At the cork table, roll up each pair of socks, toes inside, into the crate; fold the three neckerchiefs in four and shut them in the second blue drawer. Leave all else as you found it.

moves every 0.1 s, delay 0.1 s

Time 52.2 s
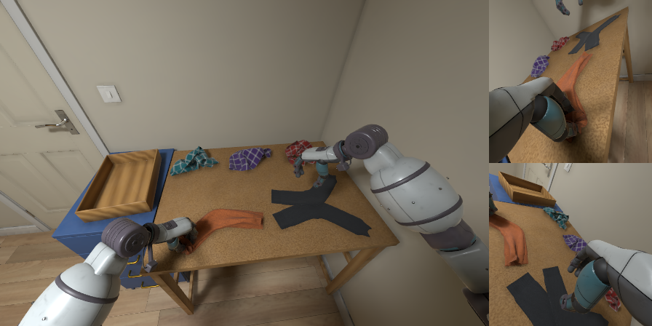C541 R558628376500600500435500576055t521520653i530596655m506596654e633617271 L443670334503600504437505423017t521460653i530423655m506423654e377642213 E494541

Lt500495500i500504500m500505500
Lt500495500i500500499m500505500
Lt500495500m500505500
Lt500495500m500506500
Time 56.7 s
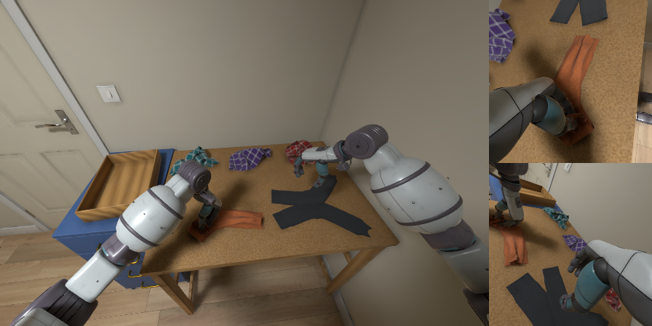C541 R558628376500600500435500576055t521520653i530596655m506596654e633617270 L457668352466585460446447434001t522451653i529429654m506430654e391633274 E494541

L501500501509501493500t500506500i500499500m500497500
L502500502508500494500t500508500i501495500m500495500
L502500502507500494500t500502500i500499500m500499500
L503500503507500494500t500504500i500496500m500496500
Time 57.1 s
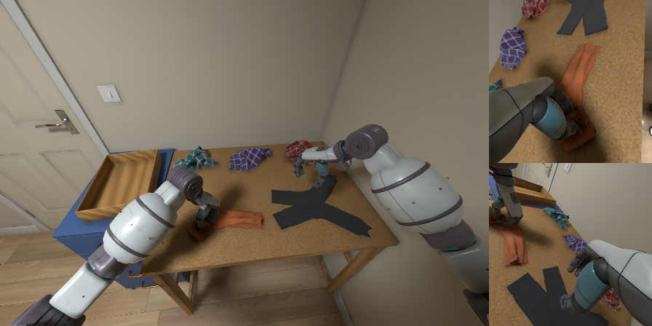C541 R558628376500600500435500576055t521520653i530596655m506596654e633617270 L458668353475592470441461429013t521459653i530426655m506425654e387635267 E494541

L502500503507500494500t500501500i500498500m500498500
L502500502507500494500t500504500i500495500m500495500
L501500502506500495500t500501500i500498500m500499500
L502500502507500495500t500504500i500495500m500496500
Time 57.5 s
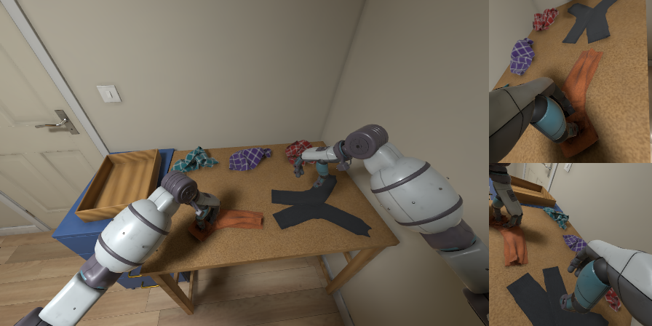C541 R558628376500600500435500576055t521520653i530596655m506596654e633617270 L459668354483596479439473426020t521462653i530422655m506422654e385637261 E494541

L502500502507500495500t500502500i500498500m500499500
L501501500507500494500t500505500i500495500m500495500
L500498500507500494500t500502500i500499500m500498500
L498495497508500494500t500504500i500496500m500495500
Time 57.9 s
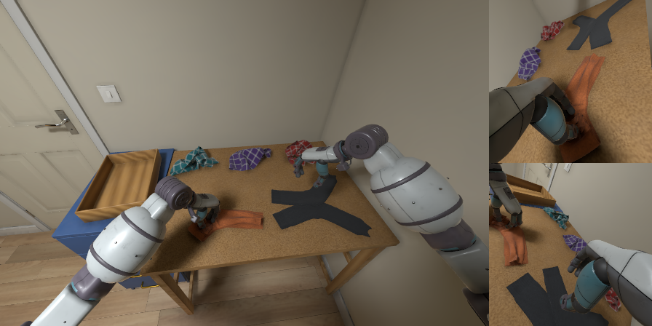C541 R558628376500600500435500576055t521520653i530596655m506596654e633617270 L460668355490599489437485424027t521466653i530418655m506418654e383638255 E494541

L496491496509500493500t500501500i500499500m500499500
L494484493510500492500t500505500i500495500m500496500
L494479491509501492500t500502500i500499500m500499500
L494480492508501493500t500505500i500496500m500496500
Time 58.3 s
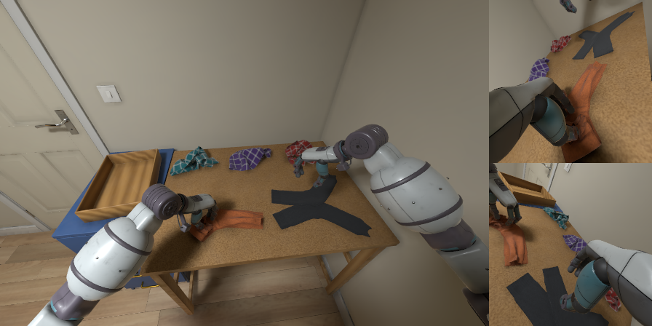C541 R558628376500600500435500576055t521520653i530596655m506596654e633617270 L459663354500600501436501423034t521469653i530415655m506415654e379638246 E494541

L495486494505500495500t500507500i500494500m500493500
L498494497t500510500i500490500m500490500
L500497500501500499500
L500500500
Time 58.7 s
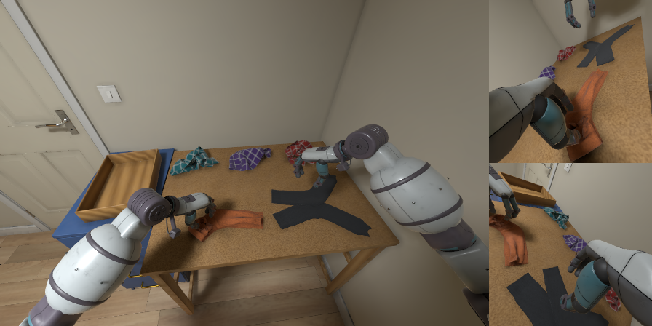C541 R558628376500600500435500576055t521520653i530596655m506596654e633617271 L458658352506600508436510423050t521477653i530407655m506407654e374637239 E494541

hold
hold
hold
L497501496502500498500
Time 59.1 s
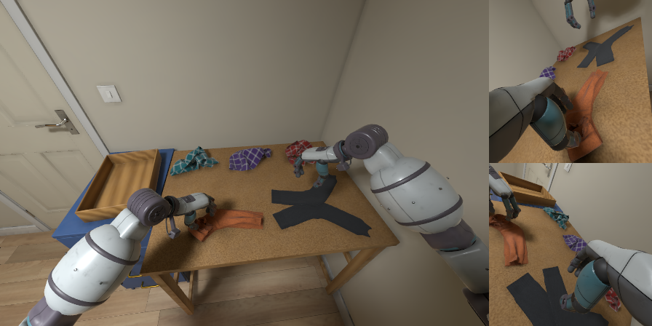C541 R558628376500600500435500576055t521520653i530596655m506596654e633617271 L458658352506599508436510424055t521480653i530404655m506404654e374637239 E494541

L494501491504500496500i500499500m500499500
L490502487507499495500
L489501486508499494500
L489503486508500493500
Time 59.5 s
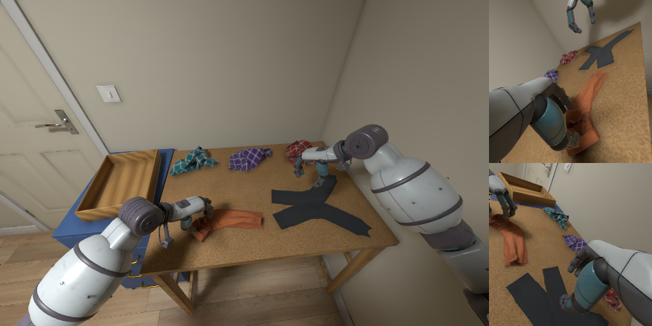C541 R558628376500600500435500576055t521520653i530596655m506596654e633617270 L455658349512598515438519424056t521480653i530404655m506403654e371637231 E494541

L491504488509500492500
L494507492508500493500
L496510494507500494500
L497514497507500495500
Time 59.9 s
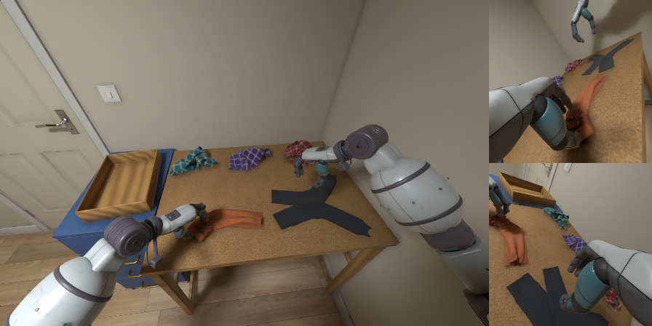C541 R558628376500600500435500576055t521520653i530596655m506596654e633617271 L452660345521594526440533427056t521480653i530403655m506403654e367634217 E494541

L498519497506500495500m500501500e502502480
L499518498504500496500
L499514499503500497500
L499507500
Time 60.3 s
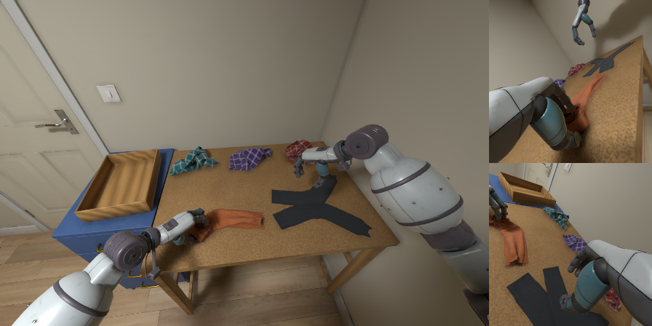C541 R558628376500600500435500576055t521520653i530596655m506596654e633617270 L451666344527591532443542430056t521480653i530403655m506404654e367634209 E494541

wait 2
Lt501502501
Lt501500501i500502500m500502500
L501503501t501500500i500501500m500501500
L502504502t501494499i500505499m500503499
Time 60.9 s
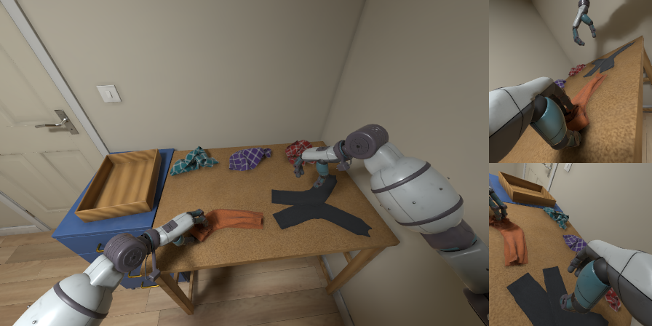C541 R558628376500600500435500576055t521520653i530596655m506596654e633617270 L451667344528590533443543430053t521478653i530404655m506405654e367634209 E494541

L503505503t501485498i500510499m500505499
L503505503t501483498i500511499m500505499
L503504503t501480496i500513498m500508499
L502502502t502481495i500513497m500509498
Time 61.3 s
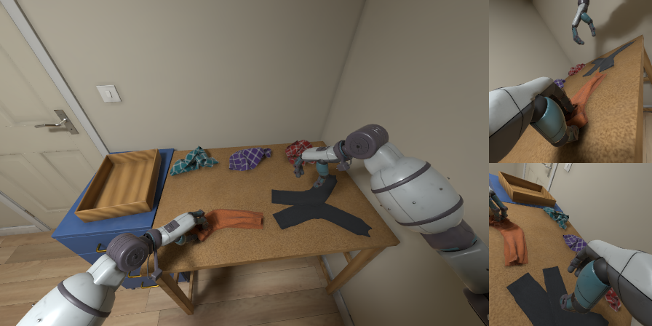C541 R558628376500600500435500576055t521520653i530596655m506596654e633617270 L452668345528590533443543430032t522464651i530414654m506410653e368635209 E494541

L502501502t501485496i500512498m500509499
L501501502t501490497i500509498m500508499
L501501502t500493499i500507499m500506500
L501501502t501492498i499508498m500506499
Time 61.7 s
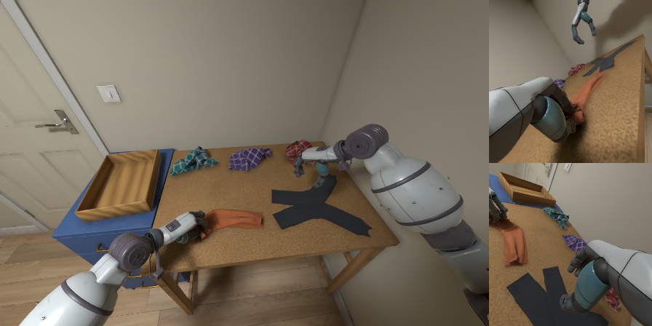C541 R558628376500600500435500576055t521520653i530596655m506596654e633617271 L453669346528590533443543430007t523450648i530425652m506420652e369635210 E494541

L502501502t501492498m500505499
Lt501490497i500509497m500506499
L501502501i500510498
L501502501t501489497m501505500
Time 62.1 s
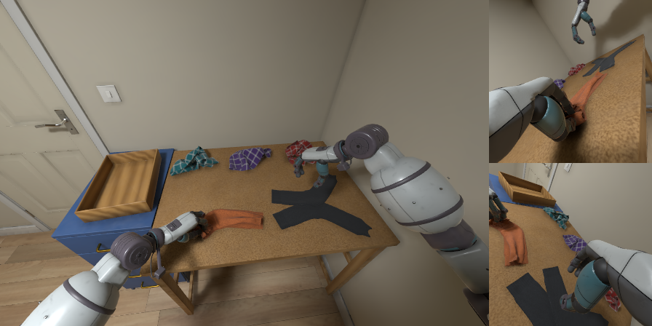C541 R558628376500600500435500576055t521520653i530596655m506596654e633617270 L453669346528590533443543430003t523449649i530426652m506425652e369636211 E494541

L501502502t501488496i500511497m501505499
L501501502t501487496i500512496m501506499
L501501502t501486495i500513496
L501502501m500506498
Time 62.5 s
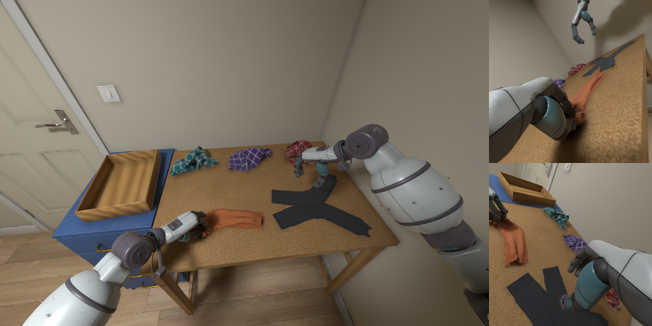C541 R558628376500600500435500576055t521520653i530596655m506596654e633617270 L454669347528590533443543430002t523449650i530427653m506427653e370636211 E494541

Lt501485495i499513496m500506498
Li499514495m500506498
Lm500506498
Lt501484494i499515495m500507498
hold
Lt501483493
Li500516494m500507497
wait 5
L501499501498500503500
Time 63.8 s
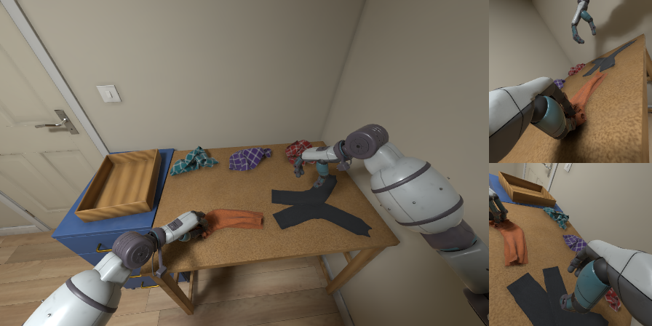C541 R558628376500600500435500576055t521520653i530596655m506596654e633617270 L454669347528590533443543430001t523449651i530428654m505429654e370637212 E494541

L502495502495500505500
L503492504492500507500t501482493
L503490506490500508500
L504490506489500509500m501507497
